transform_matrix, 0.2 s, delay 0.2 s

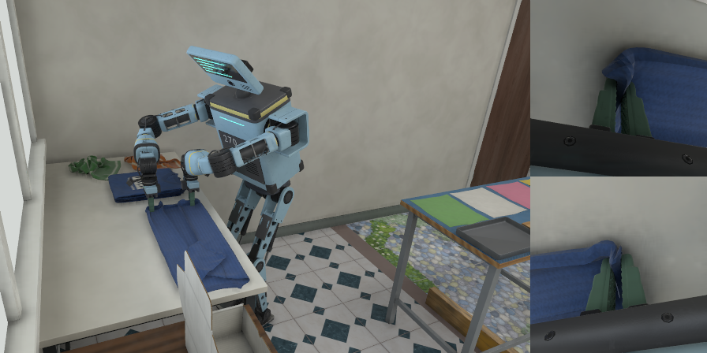R 495 -141 815, 3 9 -100, -37 -93 -9, 8. L 319 -73 815, 3 7 -100, 35 94 7, 8. Base. Camera 1383 1411 1769, -66 -63 -40, -71 71 6
right matrix: 0.929 -0.368 0.033 0.495 -0.369 -0.925 0.088 -0.141 -0.001 -0.094 -0.996 0.815; gripper: 0.008
left matrix: -0.938 0.345 0.031 0.319 0.347 0.936 0.068 -0.073 -0.005 0.075 -0.997 0.815; gripper: 0.008
base: 0.000 0.000 0.000

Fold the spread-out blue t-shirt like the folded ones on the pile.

right matrix: 0.929 -0.368 0.032 0.496 -0.369 -0.925 0.086 -0.138 -0.002 -0.091 -0.996 0.811
left matrix: -0.938 0.344 0.030 0.321 0.345 0.936 0.071 -0.069 -0.004 0.077 -0.997 0.811; gripper: 0.007
